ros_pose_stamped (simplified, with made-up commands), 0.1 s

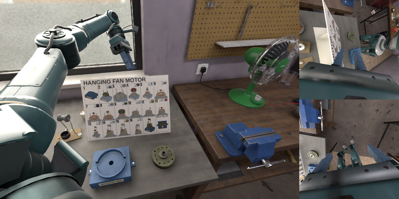R 351 -261 335, 1 0 -100, -37 -93 0, 110. L 511 419 332, -19 -61 -77, -85 -30 44, 30. Base. Camera 101 48 574, 66 44 -61, 55 -83 0
right_pose: {position: {x: 0.3506, y: -0.2610, z: 0.3352}, orientation: {x: -0.982, y: 0.191, z: -0.003, w: 0.001}}
right_gripper: {position: 0.1100}
left_pose: {position: {x: 0.5105, y: 0.4192, z: 0.3319}, orientation: {x: 0.800, y: -0.495, z: 0.086, w: 0.328}}
left_gripper: {position: 0.0304}
base: {forward: 0.0000, left: 0.0000, turn_left: 0.000}

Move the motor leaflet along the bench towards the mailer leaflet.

right_pose: {position: {x: 0.3509, y: -0.2609, z: 0.3348}, orientation: {x: -0.982, y: 0.190, z: -0.003, w: 0.001}}
left_pose: {position: {x: 0.5197, y: 0.4375, z: 0.3265}, orientation: {x: 0.828, y: -0.426, z: 0.124, w: 0.342}}
base: {forward: -0.0001, left: -0.0002, turn_left: 0.000}
